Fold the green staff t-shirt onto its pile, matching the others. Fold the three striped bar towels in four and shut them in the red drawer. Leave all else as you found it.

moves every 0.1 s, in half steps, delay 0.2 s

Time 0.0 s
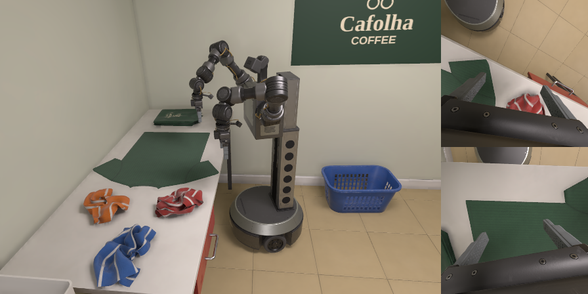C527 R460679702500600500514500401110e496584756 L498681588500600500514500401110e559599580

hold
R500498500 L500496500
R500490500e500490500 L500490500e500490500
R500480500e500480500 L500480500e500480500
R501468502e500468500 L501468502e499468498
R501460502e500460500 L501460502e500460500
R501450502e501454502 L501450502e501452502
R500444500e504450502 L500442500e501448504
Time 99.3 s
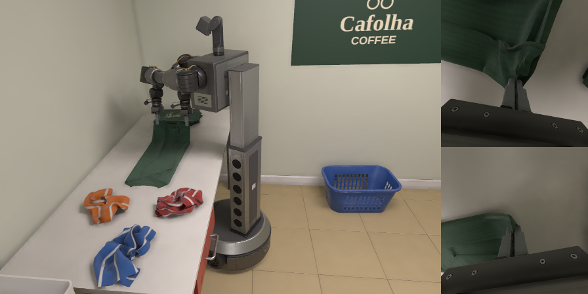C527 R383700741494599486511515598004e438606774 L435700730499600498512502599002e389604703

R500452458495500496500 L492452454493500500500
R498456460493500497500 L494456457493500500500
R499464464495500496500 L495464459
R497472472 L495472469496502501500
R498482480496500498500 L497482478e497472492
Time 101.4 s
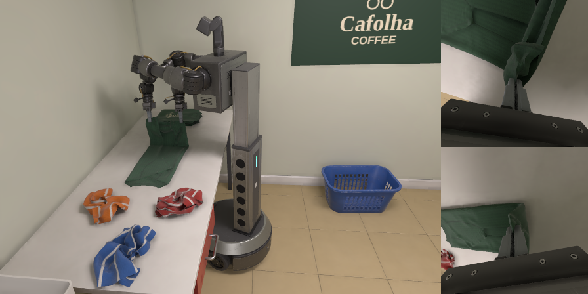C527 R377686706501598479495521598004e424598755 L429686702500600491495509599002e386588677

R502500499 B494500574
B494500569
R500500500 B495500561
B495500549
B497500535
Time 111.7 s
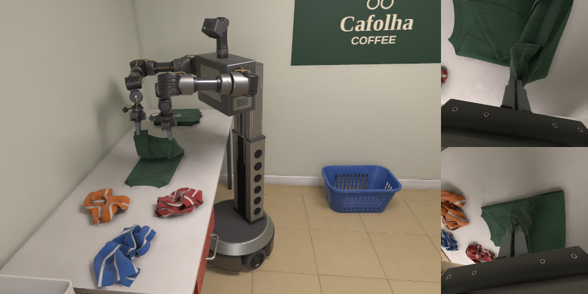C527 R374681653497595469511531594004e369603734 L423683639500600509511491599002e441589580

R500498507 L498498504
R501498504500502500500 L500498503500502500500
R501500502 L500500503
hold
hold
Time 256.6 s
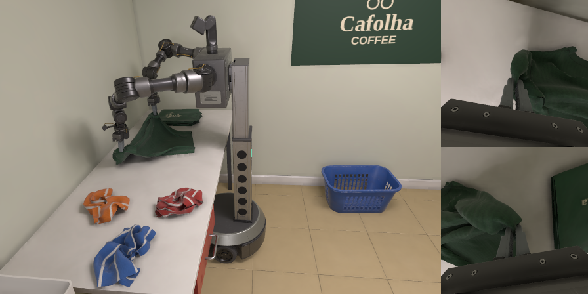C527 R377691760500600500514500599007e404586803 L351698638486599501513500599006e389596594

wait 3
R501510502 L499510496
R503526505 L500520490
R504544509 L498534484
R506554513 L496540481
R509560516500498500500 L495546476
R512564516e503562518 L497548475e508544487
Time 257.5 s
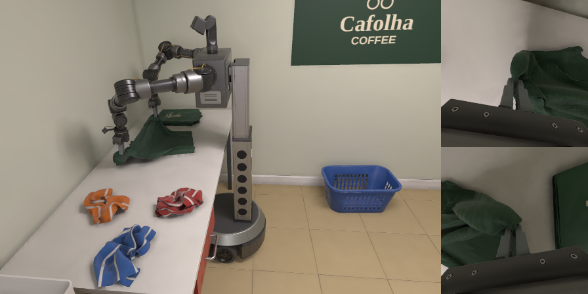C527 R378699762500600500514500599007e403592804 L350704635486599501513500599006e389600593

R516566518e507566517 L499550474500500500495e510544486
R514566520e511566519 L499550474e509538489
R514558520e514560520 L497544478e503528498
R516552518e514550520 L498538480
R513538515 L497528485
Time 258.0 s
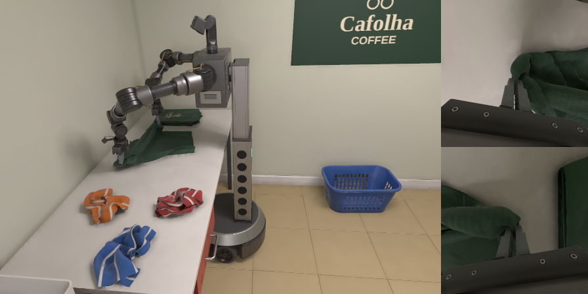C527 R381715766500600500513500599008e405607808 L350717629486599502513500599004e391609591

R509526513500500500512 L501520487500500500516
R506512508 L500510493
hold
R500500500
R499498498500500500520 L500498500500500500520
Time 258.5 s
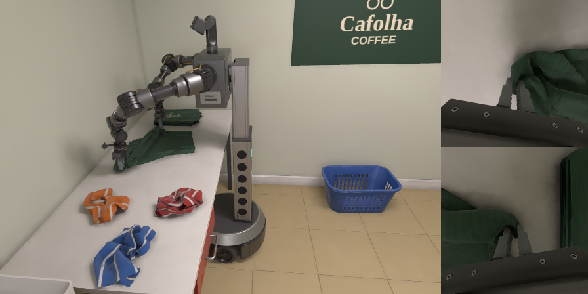C527 R383721769500600499513501599020e407612810 L349721627486599502513500599020e391612591

R500496503 L499496496
R501492509500500500516 L500492490500500500516
R502478513 L499478488
R501462512 L499462488
R500440507 L498440494
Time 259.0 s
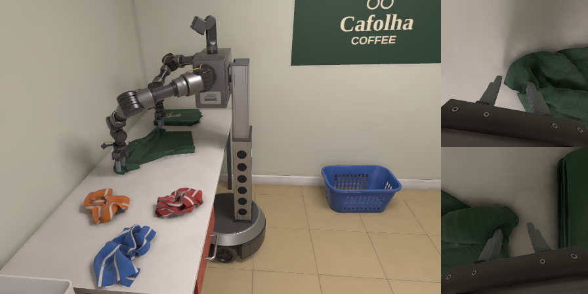C527 R383719770500600499513500599050e407611811 L349719625486599502513500599050e392611589

R501428502 L500426497
R495432493501500502500 L500432507
R486448488502500503500 L500448517
R478450479501500504500 L498452528e491464511
R470440475500500507500 L496440535500500500497
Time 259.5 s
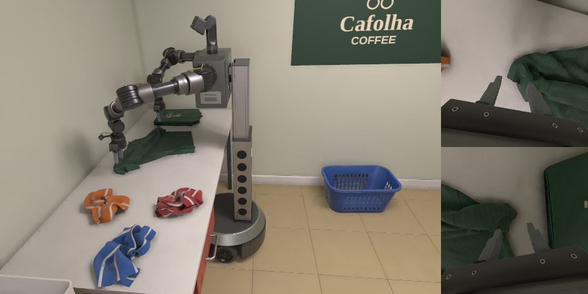C527 R382704770499600500513500599050e408600814 L349704626486599502513500599050e393602586

R466428470501500509500 L496428540500500503497
R466424466501500509497 L499422543
R464418464501500509500 L498418546
R464420464501500509500e494442470 L498420546
R464420467501500509500e494440465 L495420545501500502500
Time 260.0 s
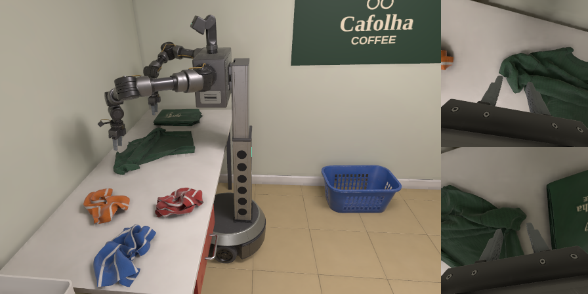C527 R374686762492600501513500599047e406589808 L348687635485599502513500599047e391591590

R464422467501500509500 L495422545
R465426468501500509500 L496426540
R470436472500500507500 L498436536e497454527
R478450479 L500452527500500500500
R485464486501500504500 L498466521
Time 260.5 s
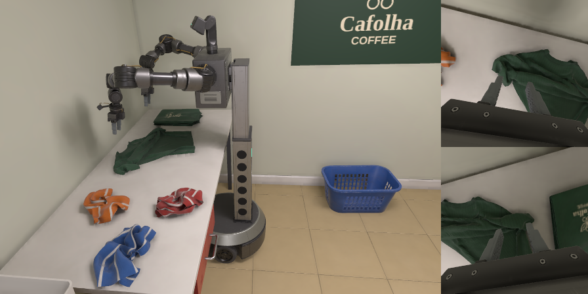C527 R365668754485599502513500599047e405576801 L347668646484599503513500599047e390580596

R491484494 L500482510
R496494498
hold
hold
R499506498499506498497 L498506501498504501497
R498512497499514498500 L498510504498508501500
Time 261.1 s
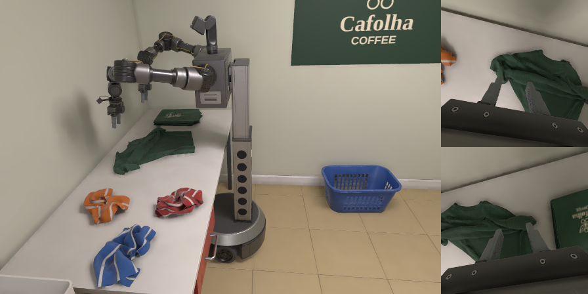C527 R363663752483598502513500599047e405573799 L347663648484599503513500599047e390577598

R498518494497524500500 L496518505499512498500
R497522492497530500500 L493522505499516498500
R497526492497534500500 L493528505499518498500
R494528492497536500500 L492528506499520498500
R497528492497538500500 L492528506499520498500
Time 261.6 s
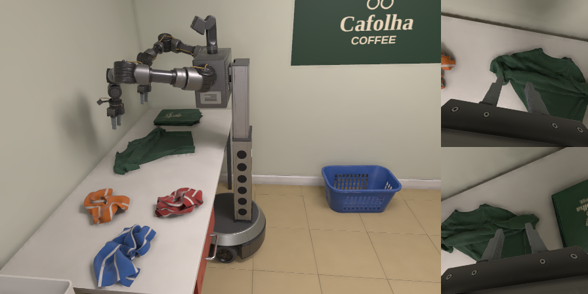C527 R363667751484599503530502595044e403577797 L346667649484599503522501597044e388579600

R496528491497538500500 L492528506499520498500
R496528491496536498500 L492528506499520498500
R496528491496536498500 L492528506496520498500
R497528492497538500500e491522484 L493528507496520498500
R497530492497538500497e491512477 L493528507499520498497
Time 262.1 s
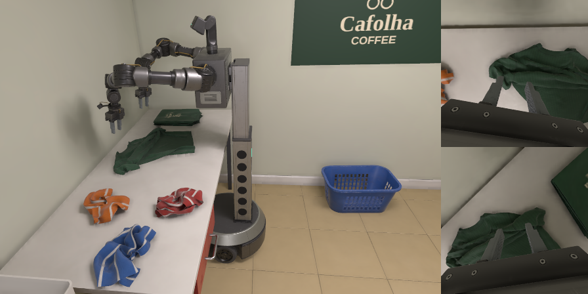C527 R361675748487599505561504579044e400584793 L344675651487599504541502591044e386583603

R497530492497538500500 L495528506499520498500
R496528491497538500500 L493528505499518498500
R497528490497536500500 L492528506499520498500
R496528491496536498500 L492528506497520500500
R496528491496538498500 L492528506496520498500
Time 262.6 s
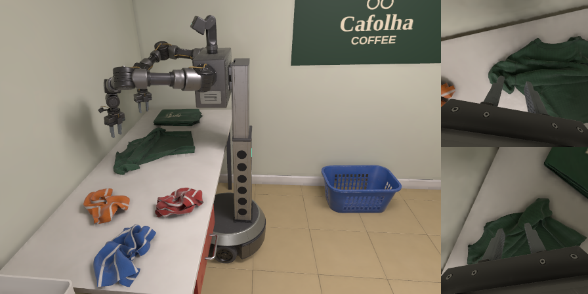C527 R361681747489599507582505557041e398589788 L342682652489599504554502584041e384587606

R496528491497538500500 L493528507498520497500
R496528491497538500500 L492528506499520498500
R496528491497538500500e495516486 L493528505499520498500
R497528490496538501500e497508478 L492528506497520500500
R497528490497536500500e494510482 L492526506497520500500
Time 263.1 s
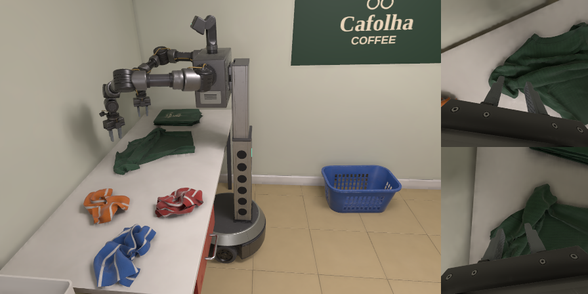C527 R359689744493600507596505527041e397596784 L340689654492600504568503573041e382591611

R496528491496536498500 L495528506499520498500
R496530491496538498497 L495528506499518498497
R496526491496538501500 L492528506498518497500
R497530490497538500500 L492530506496520498500
R496528491497538500500 L492528506499520498500
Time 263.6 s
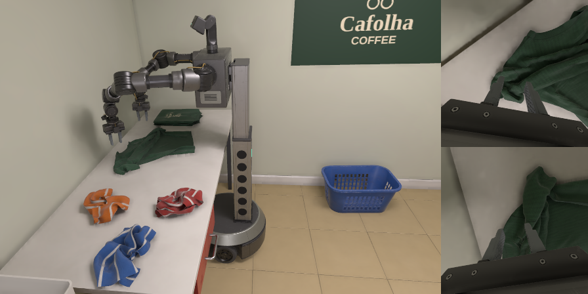C527 R358697741496600505600504491038e396602780 L338697655495600503581503559038e381595617

R496528491497538500500 L492526506499520498500e496526518
R496528491497538500500 L492528503499520498500e496528518
R496528488496536498500 L493530505497520500500e495528521
R495528489494538499500 L490528507497520500500
R496530491496538501500 L493530507496520498500
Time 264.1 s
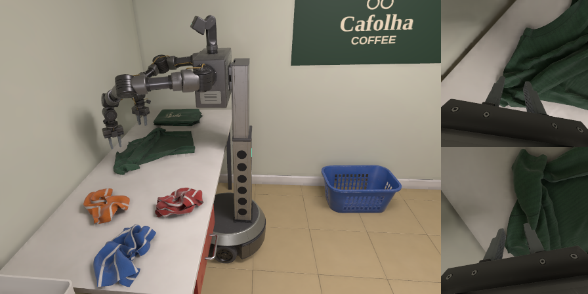C527 R357703739498600504593503462038e396609776 L336703656497600502589502545038e380601622

R494526492497538500500 L490524507499520498500
R497528490497536500500 L495526506499520498500e500530520
R497526490497534500500 L495526503499518498500e500532520
R497522490497530500500 L495522503499516498497e498530521
R495516493497522500500 L495516503497512500497
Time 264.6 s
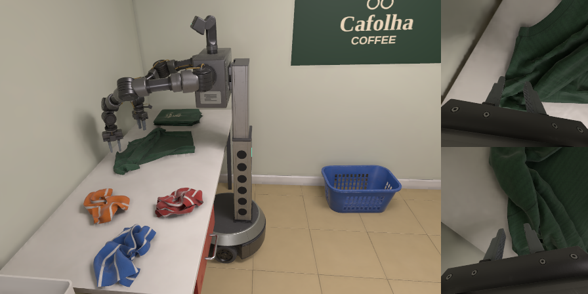C527 R356710737500600501576501434038e397617773 L334710658499600501596501529038e379608629

R498512497497516500500 L498512504497508500497
L498506501500504500500
hold
hold
hold
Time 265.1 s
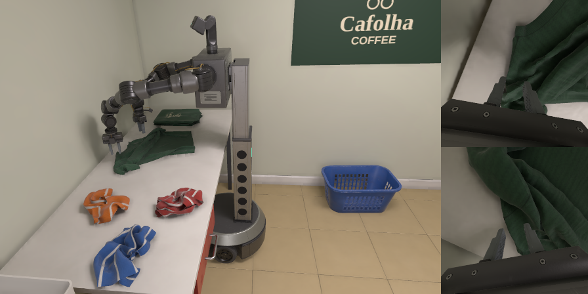C527 R356714736501600499565499424038e397619772 L333714659500600500598500521035e379611632

hold
hold
hold
hold
R497508495 L500508500
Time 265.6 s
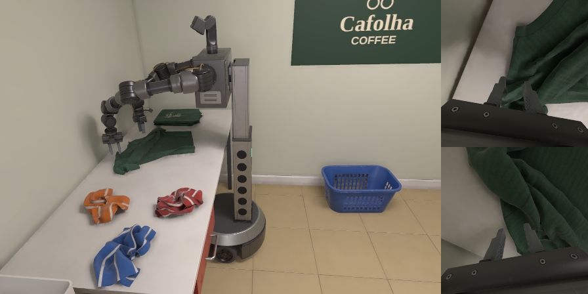C527 R356714736500600499565499424038e397619772 L333714659500600500598500522035e379611632

R493516493501498502497 L501516502500502500500
R489526488501494502500 L502528503499504498500
R484532487501492502500 L501532504
R483534483500494500500 L501536504500504500500
R484532487502494499500 L500532503
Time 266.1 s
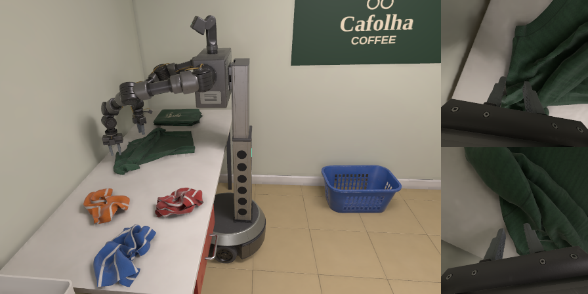C527 R354717734500600500567500426035e397622766 L333717659500600500598500520035e380615635

R487526489 L501526502500502500500
R491520491501496502500 L501520502500502500500
R497520495 L501520502e506524508
R497522500 L501522502e507530510
R498520501 L500518500e504526509
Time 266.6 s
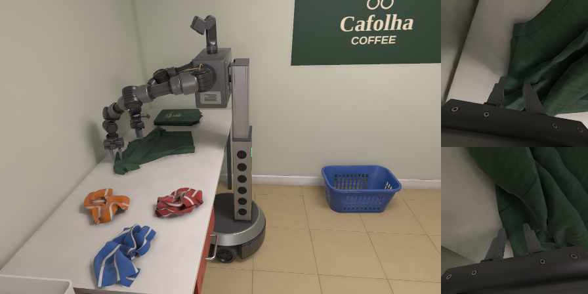C527 R351724731500600500570500429035e399627755 L333724659500600500598500518035e381621637

R500514500 L499516498498500501497e506520508
R500510500 L500510500498500501509
R500506500500500500494 L501508502500500500504
R502506499 L503508500
R503506498500500500490 L506508501500500500490
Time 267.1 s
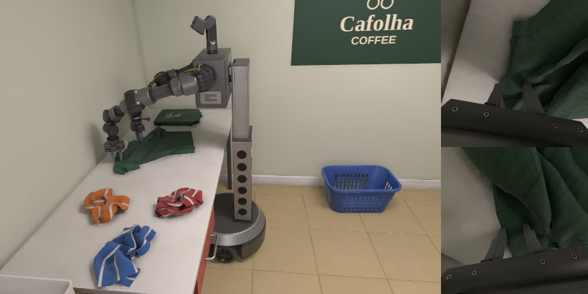C527 R351728731500600500570500429035e401630752 L333728660500600499598500518032e382625640

R504506495
R503506498500500500497 L503508500500500500495
R505506497 L506508501
R503506498500500500495 L506508501500500500495
R504506495 L507508500
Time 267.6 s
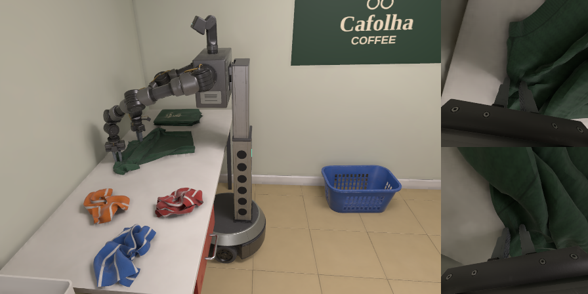C527 R351728730499600500570500429019e400630753 L334728660500600499598500518019e382624638

R505506497502500499495 L506508501500500500496
R505506497 L506508501
R505506497500500500497 L506508501500500500497
R504506495 L507508500
R505506497499500498503 L506508501
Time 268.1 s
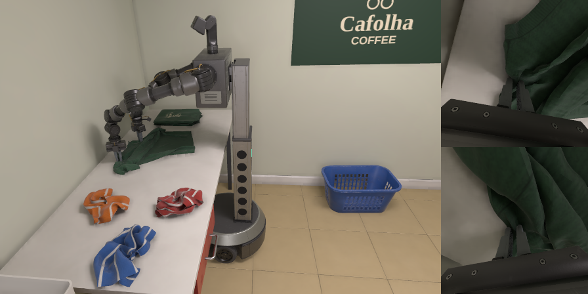C527 R352728729499600501570501429005e400630754 L336728660500600499598500518006e382624637

hold
R503506498502500499495 L504508499
hold
hold
hold
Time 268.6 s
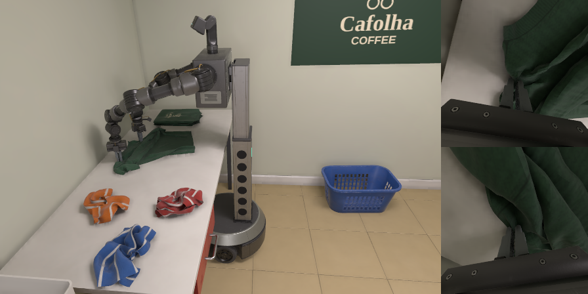C527 R353728729500600501570501429005e400630754 L336728660500600499598501518006e381624636

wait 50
R503490500499496498500 L504492499
R506472501499492498500 L510474497502502499500
R505448504500488500500 L512450496500504500500
R512432506500486500500e483444552 L518432494500506500500
R516418508500484500500e482434554 L524418495500508500500
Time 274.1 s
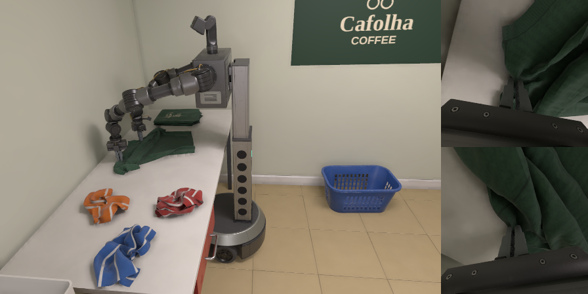C527 R353725729500600500573500431004e398626759 L337725660500600500599500517006e381619631

R520416510500482500500 L528414497500508500500
R522414507499482498500 L530414498502508499500
R523416508499482498500e492424540 L532414500500508497500
R529416509500482497500e497416534 L534416500499508498500
R534416510502482499500e499412533 L537416503499508498500
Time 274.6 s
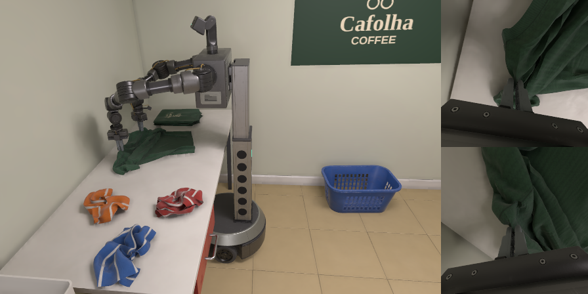C527 R357704731499600500582501442004e395609773 L343704659499600500599501511006e380603619

R539416509500482500500e506424535 L540416504500510500500
R539416509500482500500e509418533 L541418505502510499500
R540420511500484497500e513416528 L542420504499508498500
R540418511500482497500e516422526 L543420506499508498500e513434484
R543420511500482497500e516434530 L543420506499508498500e516426488
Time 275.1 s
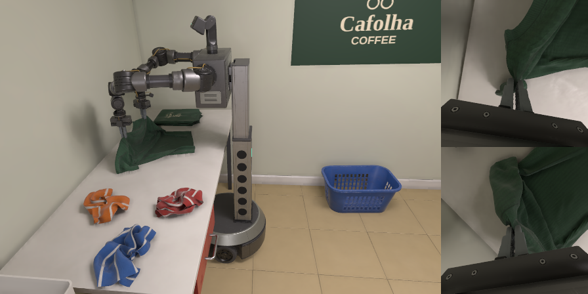C527 R367681733499600501590501457004e397588781 L354682660499600500600501502006e383588612

R544422510500482500500e519438530 L546420506502508499500e519432489
R544422513500484500500e525424524 L547422508500508500500e522434489
R545424512499486498500e530422521 L547424508499508498500e524428495
R545424512499488498500 L549424507499506498500e527428496
R545426512502490499500 L549426507500504497500e527438493
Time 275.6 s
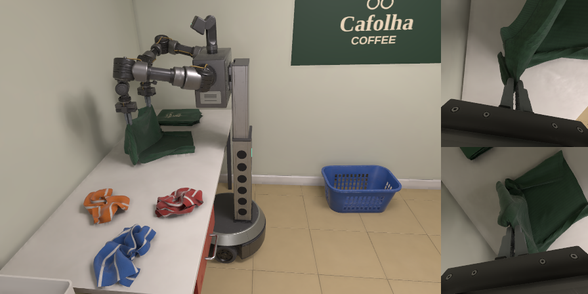C527 R378661736499600500595501470004e403570788 L365662661499600500600501495006e387571609

R546426514502490499500 L550428508502504499500e529442492
R548428515502492499500e538436522 L551428510500504500500e534430500
R550428516499492498500e548428522 L556428509500506500500e537430501
R553428516500490500500e551432523 L558428513499506498500
R556428517500490500500e549444527 L560428511
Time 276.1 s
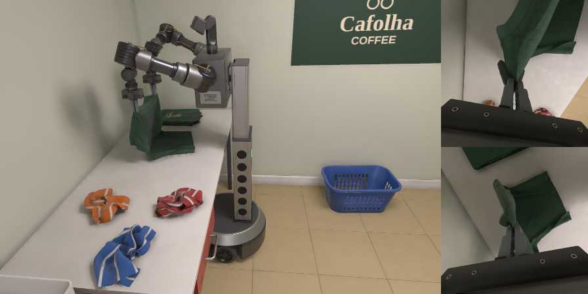C527 R388645739499600501597501477004e412554794 L376645663499600500600501492006e396554608

R555432515500490500500e547452528 L558430513499504498500
R549440514500492497500e545458525 L553438512
R544448513500494497500 L547448511500504500500
R534460510502494499500 L537460508
R525470507500496500500 L526472506
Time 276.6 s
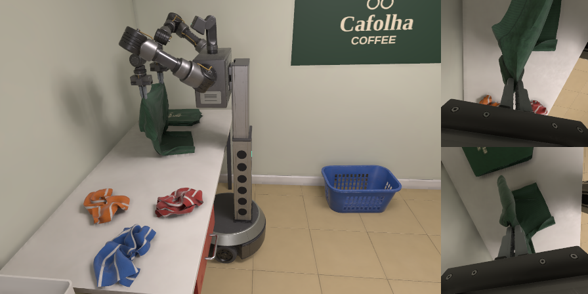C527 R401628743500600500599500484004e424542800 L390628666499600499599500488006e404542607

R512486504 L512486504500502497500
R504496502
hold
hold
hold
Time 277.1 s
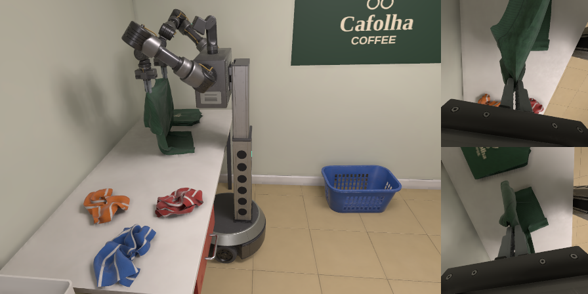C527 R406623745500600500599500486004e427540802 L395623667500600500599500486006e406540607

hold
hold
hold
hold
hold
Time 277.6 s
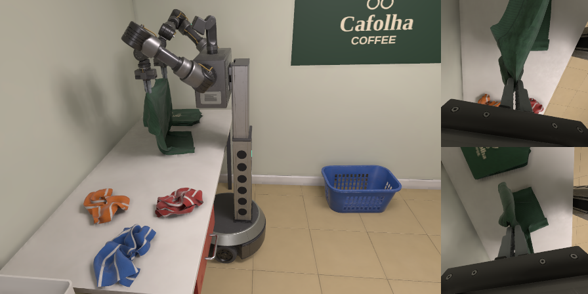C527 R406623745500600500599500486004e427540802 L395623667500600500599500486006e406540607

R500498500
hold
hold
hold
hold
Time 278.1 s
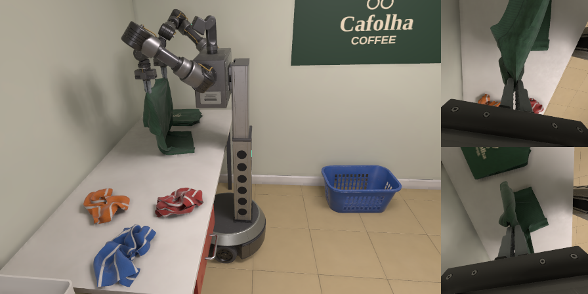C527 R405623745500600500599500486004e427540802 L395624667500600500599500486006e406540607

hold
hold
hold
hold
hold
